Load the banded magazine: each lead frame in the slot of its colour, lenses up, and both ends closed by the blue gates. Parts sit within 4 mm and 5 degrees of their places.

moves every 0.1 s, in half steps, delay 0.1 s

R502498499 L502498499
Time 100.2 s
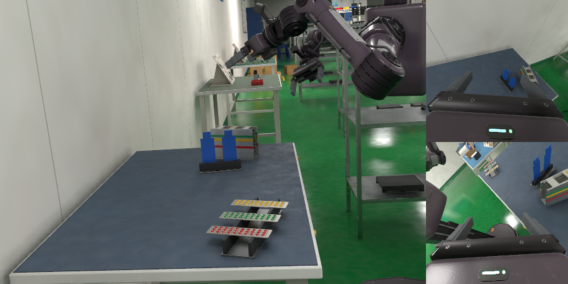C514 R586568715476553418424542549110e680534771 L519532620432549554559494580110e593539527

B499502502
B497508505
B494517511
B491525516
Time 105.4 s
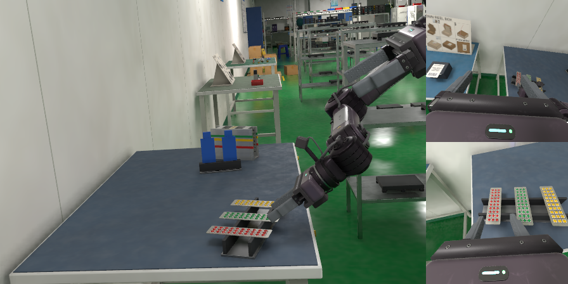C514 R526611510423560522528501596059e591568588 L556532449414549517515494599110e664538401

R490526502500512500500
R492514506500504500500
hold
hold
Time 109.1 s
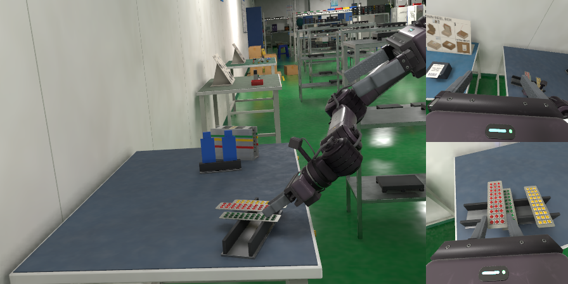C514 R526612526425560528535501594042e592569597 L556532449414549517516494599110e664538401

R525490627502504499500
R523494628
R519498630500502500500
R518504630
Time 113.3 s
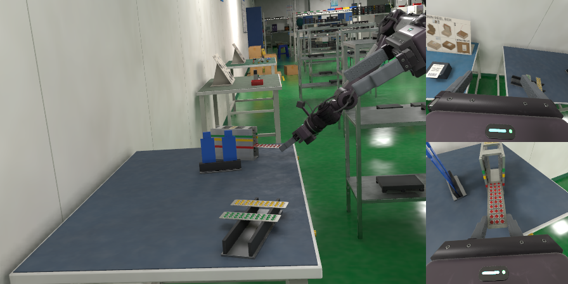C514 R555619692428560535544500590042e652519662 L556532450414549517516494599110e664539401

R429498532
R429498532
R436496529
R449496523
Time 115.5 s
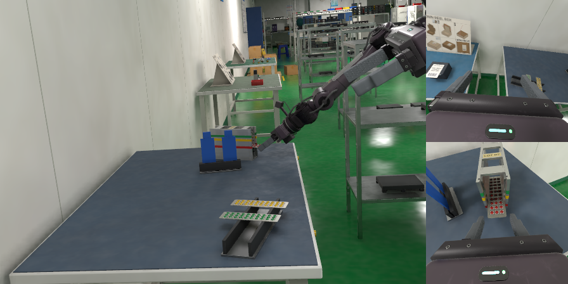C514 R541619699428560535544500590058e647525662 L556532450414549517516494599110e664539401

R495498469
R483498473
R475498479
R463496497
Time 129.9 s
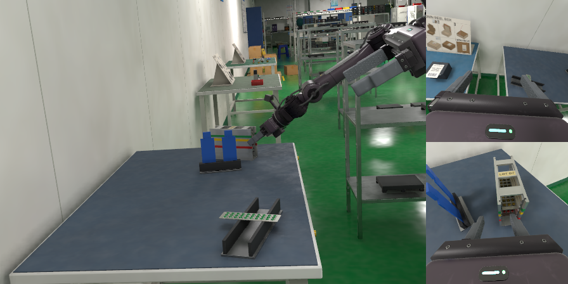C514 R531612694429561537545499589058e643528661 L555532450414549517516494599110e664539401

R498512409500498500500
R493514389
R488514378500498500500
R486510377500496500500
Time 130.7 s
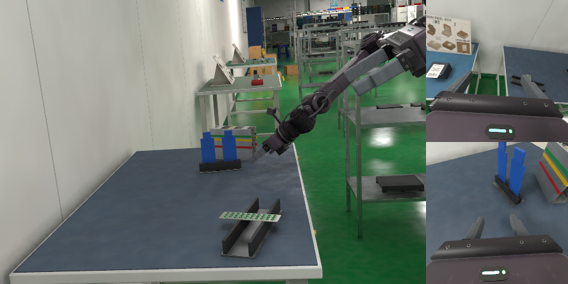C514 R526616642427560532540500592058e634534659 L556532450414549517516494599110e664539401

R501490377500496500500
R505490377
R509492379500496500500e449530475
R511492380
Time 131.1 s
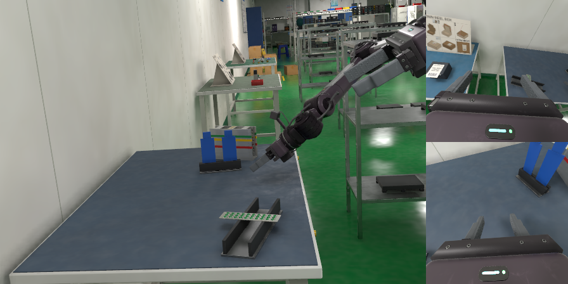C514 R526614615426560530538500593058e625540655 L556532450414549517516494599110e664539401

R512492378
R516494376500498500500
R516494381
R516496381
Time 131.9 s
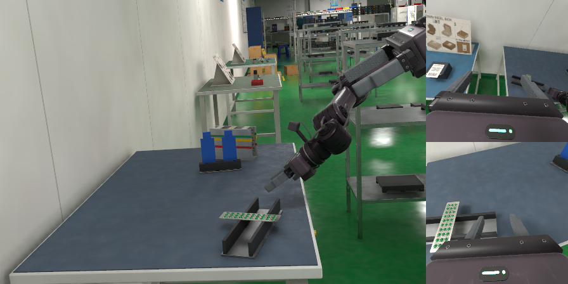C514 R532612560425560529536499593058e604565627 L556532449414549517516494599110e664539401

R516500381
R517500382
R514504395
R509506413498498501500
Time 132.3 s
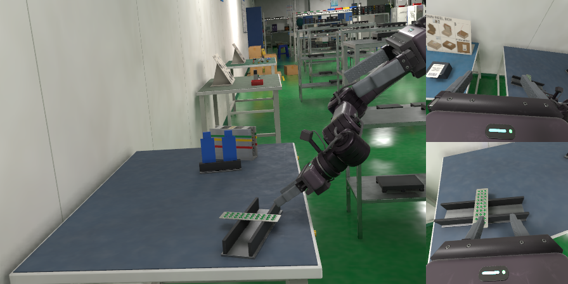C514 R535613534426560529536499593058e596571605 L556532449414549517516494599110e664539401

R499512450
R488518483
R491514500
hold
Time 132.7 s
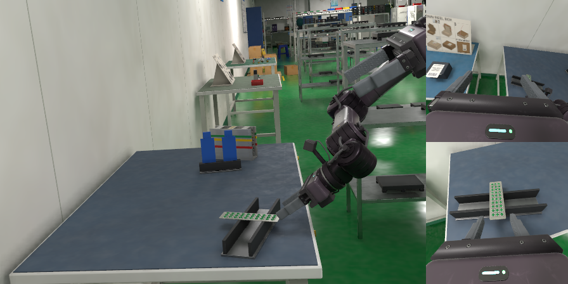C514 R534616527425560528535500594058e594571598 L556532449414549517516494599110e664538401

hold
hold
hold
hold
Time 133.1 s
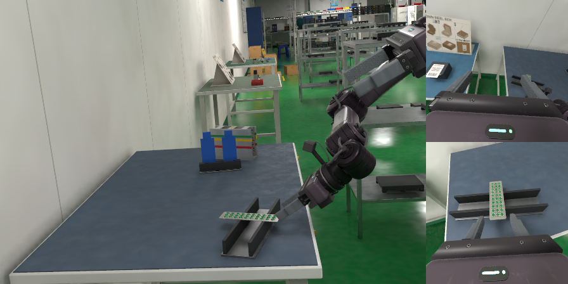C514 R534616527425560528535500594058e594571598 L556532449414549517516494599110e664539401

R502498504
R502498505
hold
hold
hold
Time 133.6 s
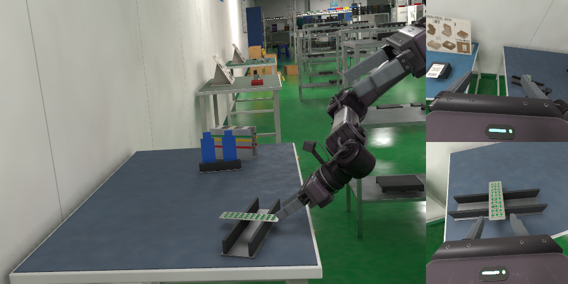C514 R534616527425560528535500594058e594571599 L556532449414549517516494599110e664539401

R492510506
R483518510
R479520512
R483520510500502500478
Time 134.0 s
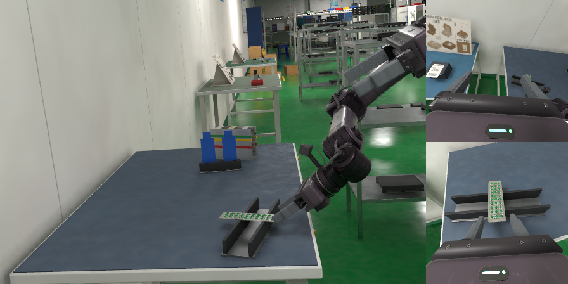C514 R531619529425560528535500594058e594570599 L556532449414549517516494599110e664539401

R490514507
R497506503
hold
hold
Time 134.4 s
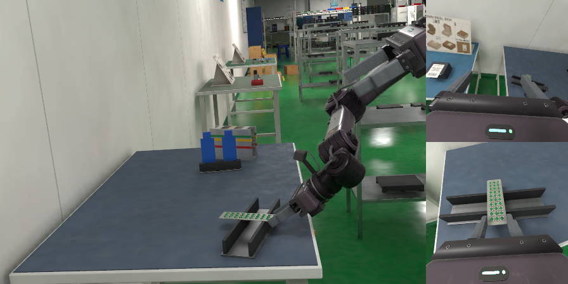C514 R529622530425560529536500593043e593569598 L556532449414549517516494599110e664539401

hold
hold
R501498502498500501490
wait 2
R508484507
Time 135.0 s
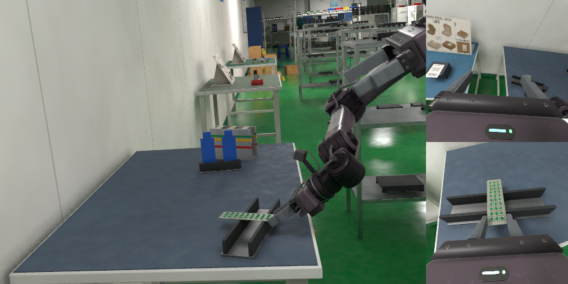C514 R529622530425560528536500593042e593569598 L556532449414549517516494599110e664539401

R515470519
R520466553
R521468585
R518468608501502502500
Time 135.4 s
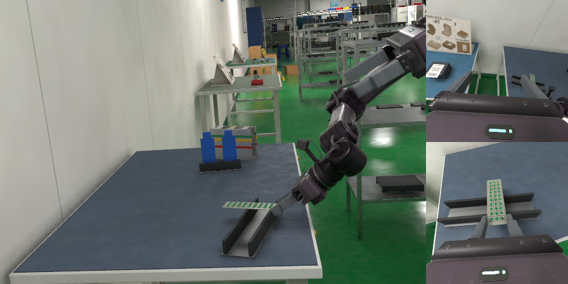C514 R532616537425560528535501594042e595569605 L556532449414549517516494599110e664539401

R518470617
R515472620
R514476621502502499500
R514478621
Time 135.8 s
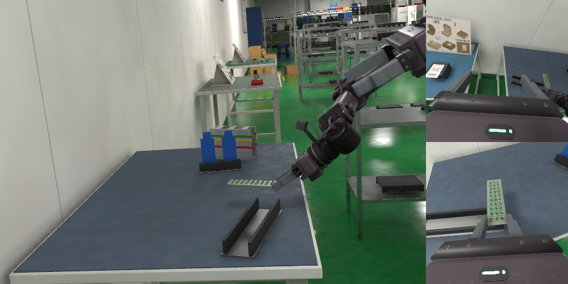C514 R536609566425560529536500593042e608564633 L556532449414549517516494599110e664539401

R512482622
R510488623e567432584
R510492623e567418575
R513498624
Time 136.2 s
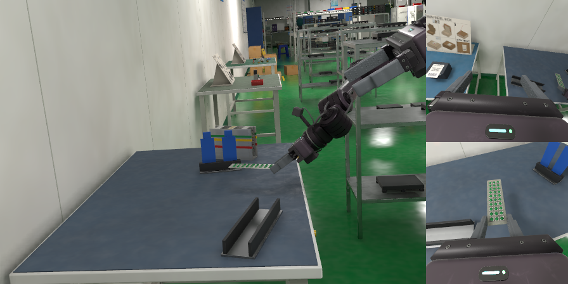C514 R538607590426560530537500593042e620554647 L556532449414549517516494599110e664539401

R514502623
R522508622
R531508620500502500500
R537506619
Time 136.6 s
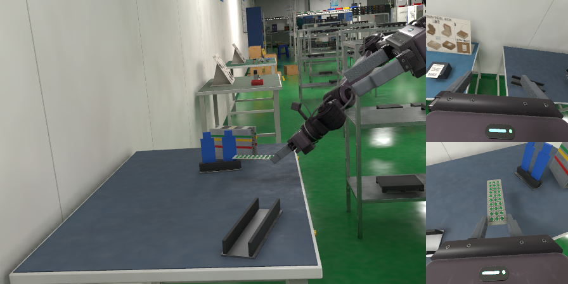C514 R543608621426560530537500593042e640531660 L556532450414549517516494599110e664539401

R541508618500504500500
R542506617
R546504615500504500500
R546502615500506500500
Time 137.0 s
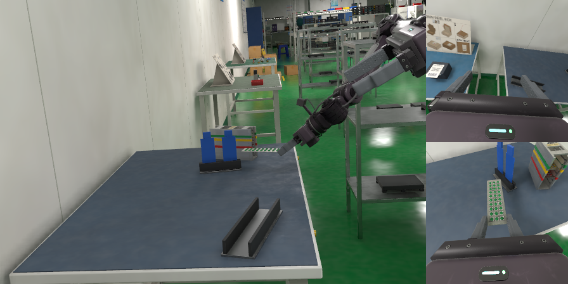C514 R552609647427560532540500592042e654518661 L556532450414549517516494599110e664538401

R548500614500506500500
R548498614500506500500e538464492
R545496614501506502500
R539496605501506502500
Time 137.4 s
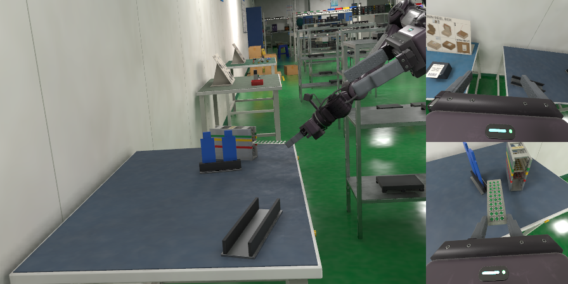C514 R562609672428560535544500590042e662509660 L556532450414549517516494599110e664538401

R533496591502504499500
R511496563502504499500
R492496535
R489496514
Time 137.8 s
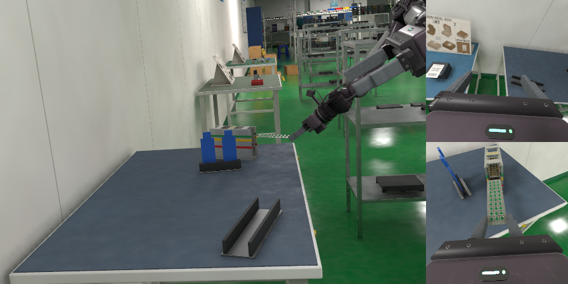C514 R565609687429560537546500589042e662507659 L556532450414549517516494599110e664538401

hold
hold
hold
R502498499
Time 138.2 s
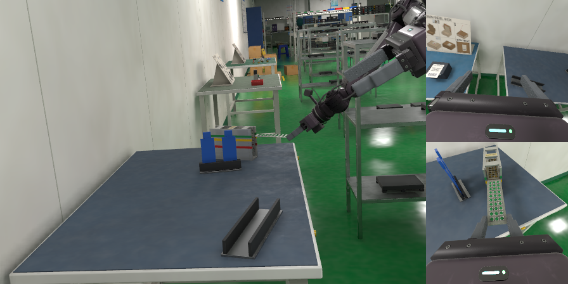C514 R564609688429560537546499589042e662508659 L556532450414549517516494599110e664538401

hold
R501498497
R500498496
hold
hold
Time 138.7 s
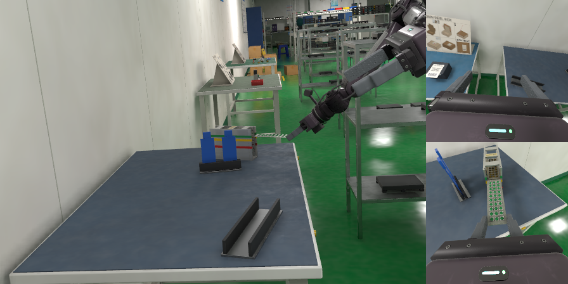C514 R564609687429560537546499589042e662508659 L556532450414549517516494599110e664538401

hold
R495498502498498501500
R485496507
R481496511500500500500
R477498513
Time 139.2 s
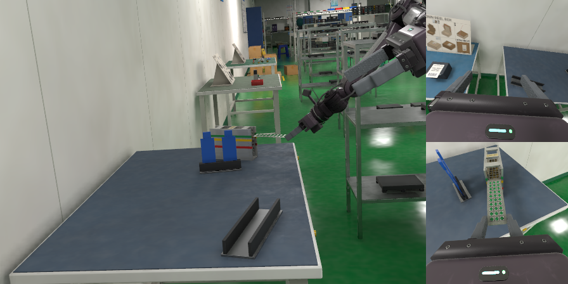C514 R562608688429560536545500589042e662508659 L556532450414549517516494599110e664538401

R471498513
R464498517
R451498522
R440498527
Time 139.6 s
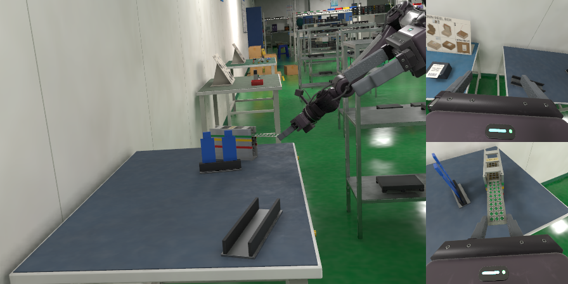C514 R554609692429560536545500589042e657514661 L556532450414549517516494599110e664538401

R433498533
R435498532
R442496527
R455496521
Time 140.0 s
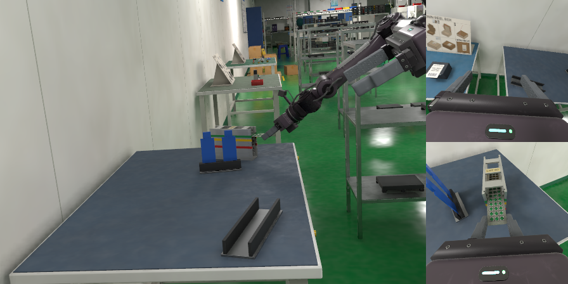C514 R541609699429560536545500589042e650521662 L555532450414549517516494599110e664538401

R475496512
R493496503
hold
hold
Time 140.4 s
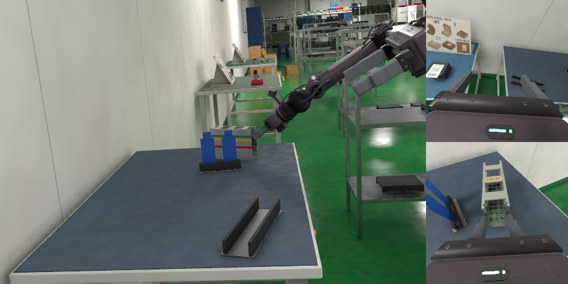C514 R534609702429560536545500589042e646525661 L555532450414549517516494599110e664539401

R502498499
hold
R502498499500500500516
hold
hold
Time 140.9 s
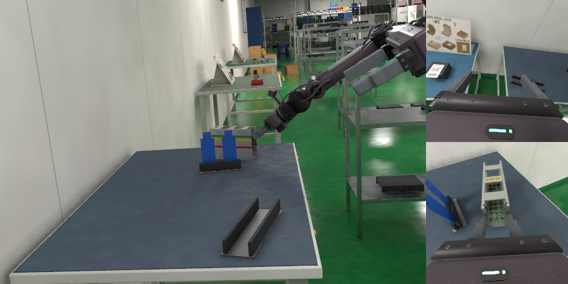C514 R534609702429560536545500589042e646525661 L556532450414549517516494599110e664539401

hold
hold
hold
R505498496
R517496490
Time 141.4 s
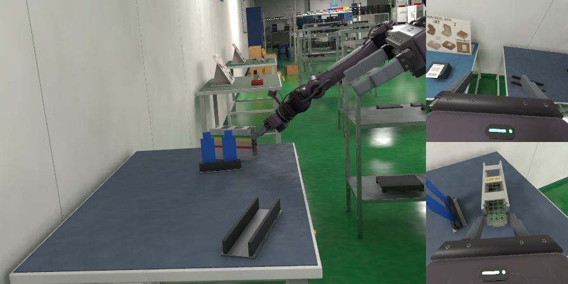C514 R534609702429560536545500589058e646525661 L556532450414549517516494599110e664539401

R530496484
R532496483
R525496482
R511498475
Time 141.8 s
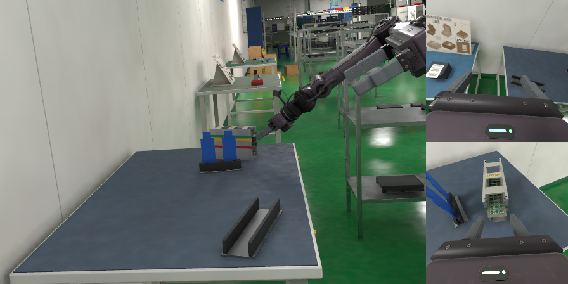C514 R540608699429560536546500589058e650521662 L556532450414549517516494599110e664539401

R496496471
R485498472
R477498478
R465498496
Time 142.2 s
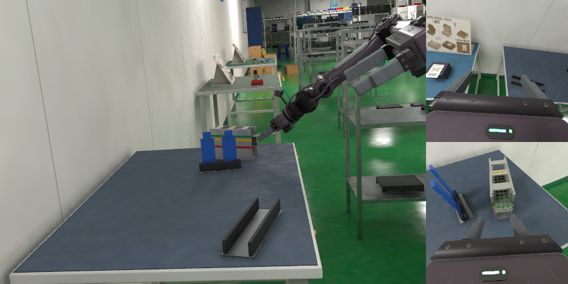C514 R539608694429560536546500589058e650521662 L556532450414549517516494599110e664538401

R455496516
R456498520
R465498516
R482498508
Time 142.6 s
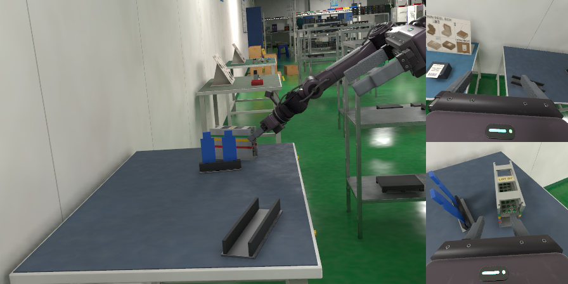C514 R529608696429560536545500589058e644527661 L556532450414549517516494599110e664539401

R495496502
hold
hold
hold
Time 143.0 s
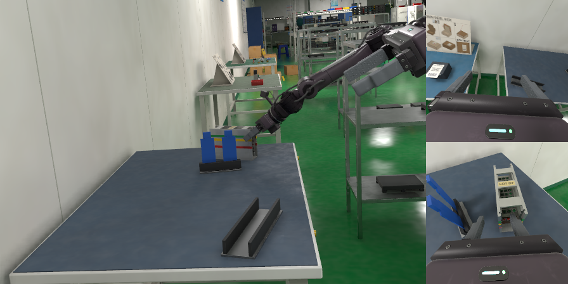C514 R527608697429560536545500589058e642528661 L556532450414549517516494599110e664539401

hold
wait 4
R523498487
R541498475500502500500
R528498461500512500500
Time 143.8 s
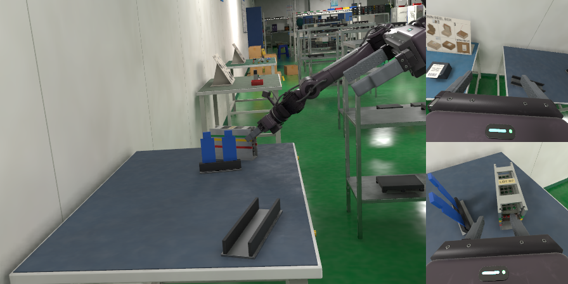C514 R530608696429561536546500589058e643527661 L555532450414549517516494599110e664539401

R504498446500526500486
R483498424499540498500
R475492412499550498500
R477480411500552500500e417550476
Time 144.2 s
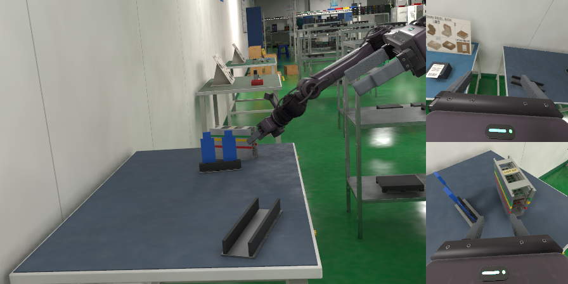C514 R529608682440561551565500576058e642528661 L556532450414549516516494599110e664538401

R482468422502550499500e405556464
R489466448502536499500e425550466
R501478473500522500500e456536476
R506482489500516500500e469526481
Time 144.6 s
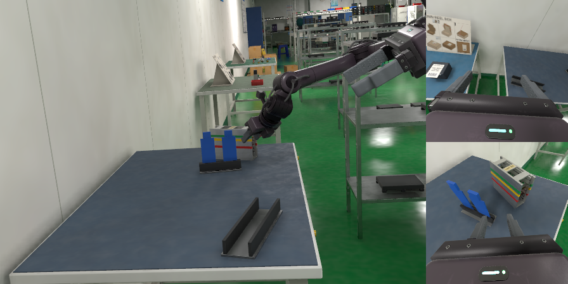C514 R526602668459561568586500551044e624540654 L555532449414549517516494599110e664539401

R505484491500514500500e472524482
R504486489500512500500e475526479
R503486488499512498500e472528478
R499482483500510500500e472532473
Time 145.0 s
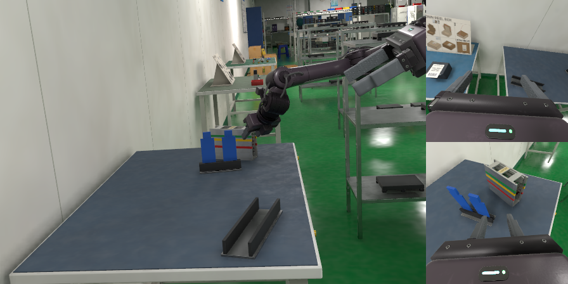C514 R527599666465561571590500544044e620544652 L556532450414549517516494599110e664539401

R495476478501510502500e478560462
R504480485500512500500e489588448
R515484493500514500500e500598436
R522480499500516500500e502594431
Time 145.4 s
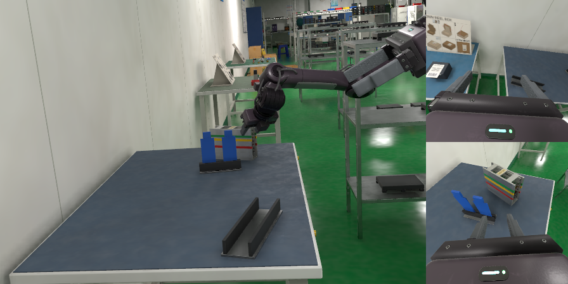C514 R526594662472561574594501535044e616562640 L556532450414549517516494599110e664539401

R526476499501518497500e495574432
R524472496502518499500e491548442
R521470493503518501500e491530456
R521470493502516499500e492522468
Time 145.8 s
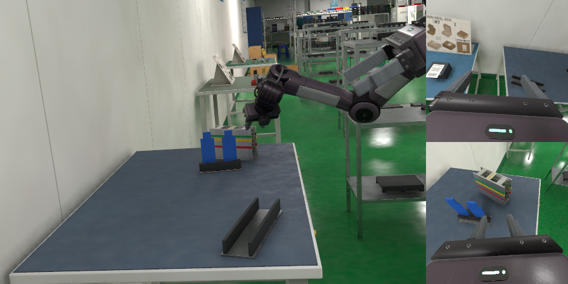C514 R531590662481562576597501524044e616574629 L556532450414549517516494599110e664539401

R521466493500514500500e496516476
R523464492500514500500e506506495
R516476493500510500500e509498509
R508490499
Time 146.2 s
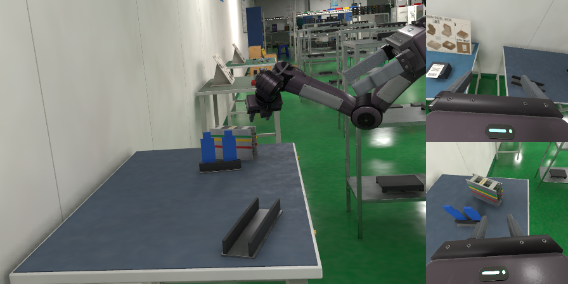C514 R535583660490562578599500513044e616578624 L555532449414549517516494599110e664539401

hold
hold
hold
hold
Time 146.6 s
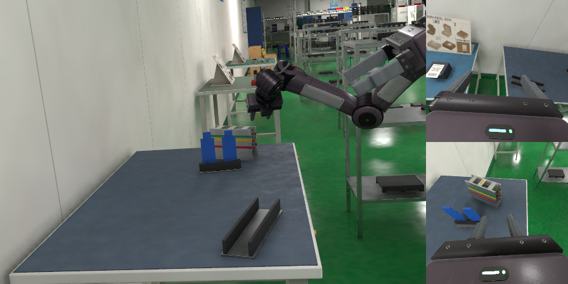C514 R535583660490562578599500512044e617578625 L556532449414549517516494599110e664539401

hold
R503500501
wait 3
R503498501 B502500499
B510500497
B521501493
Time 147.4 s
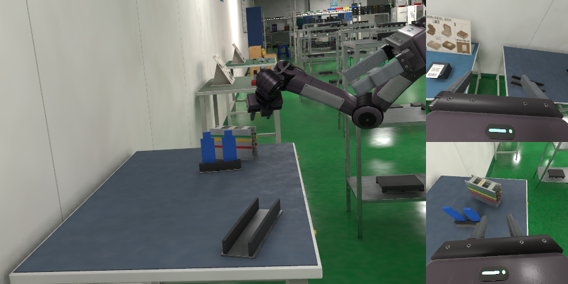C514 R535582660490562578599500512044e616578625 L555532450414548517516494599110e662539401

B531501490
B539501487
B544502485
B546502485
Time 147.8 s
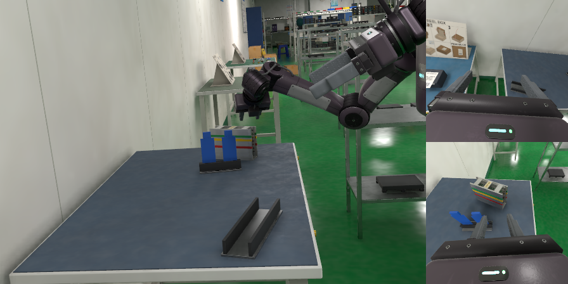C514 R523583665494562578600500508044e603577626 L534532454415549520520494598110e641538401

B545501485
B541501486
B533501489
B524501492
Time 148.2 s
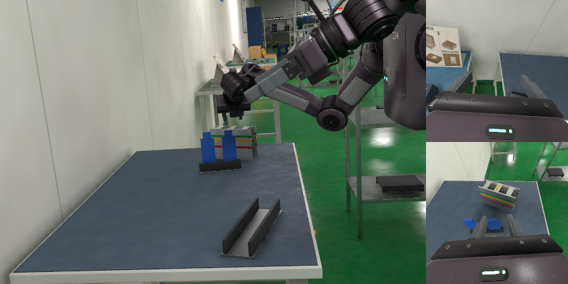C514 R510583670497562579600500504044e589578628 L512533459416549524524494597110e617539402

B514501495
hold
hold
hold
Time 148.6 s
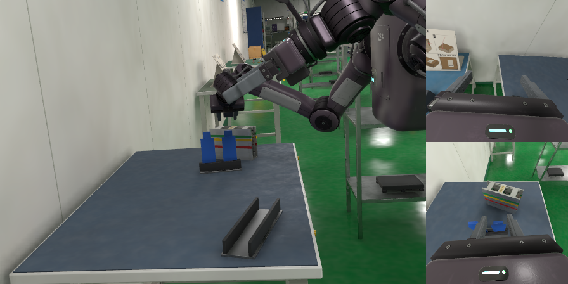C514 R508583671498562579600500503044e587578628 L509532460416549524525494597110e613539402

hold
hold
hold
hold
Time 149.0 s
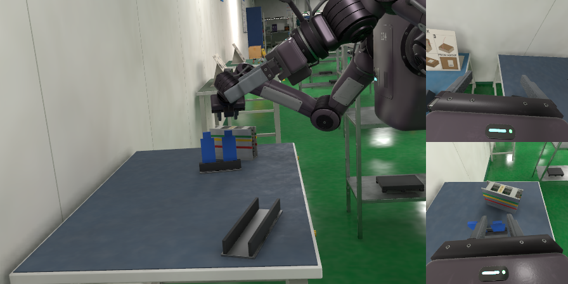C514 R508583671498562579600500503044e586578629 L509532460416549524525494597110e613539402

hold
hold
hold
R501512506497500499500
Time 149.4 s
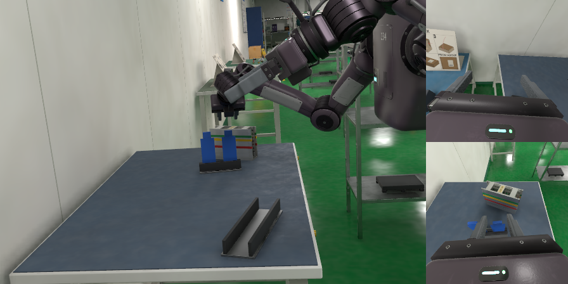C514 R508583671497562579600500503044e586578629 L509532460416549524525494597110e613539402

R501524513496498500500e515492519
R503528512e520492524
R504526509498500501500
R502516505
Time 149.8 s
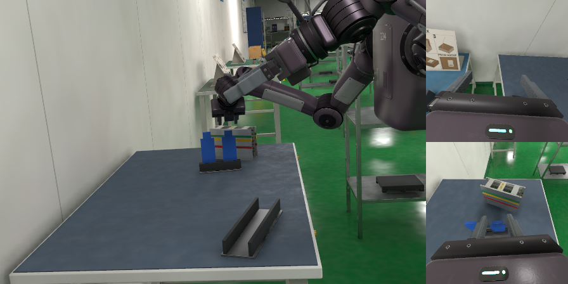C514 R508589673497563577600500504044e590577632 L509532460416549524525494597110e613539402

hold
R502498499
hold
R503500501
R501510502
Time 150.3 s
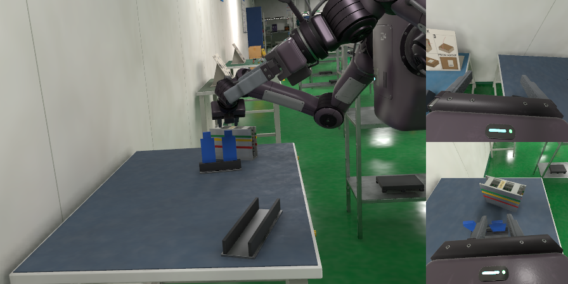C514 R508589673497564577600500504044e590577632 L509532460416549524525494597110e613539402

R500522504
R501528506
R501528506500500500477
R502518504
